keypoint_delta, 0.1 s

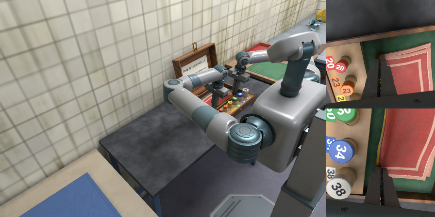R 414 893 1286, -6 100 7, -66 -9 74, 3. L 248 893 1138, -6 100 6, -66 -9 74, 3. Base. Camera 933, -5 61 79, 100 8 0

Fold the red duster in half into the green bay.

R500500500515502483484498517 L499500499486498517516502483 B500500500
